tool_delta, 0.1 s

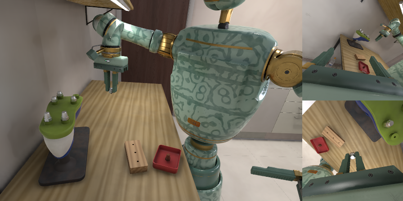R -130 241 615, 0 100 -1, -96 0 28, 17. L 236 296 223, -94 15 32, 24 -40 88, 110. Base. Camera 497, 3 41 91, 100 -8 0

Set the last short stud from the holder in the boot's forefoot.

R497534500499500471494 L500500500 B500500500
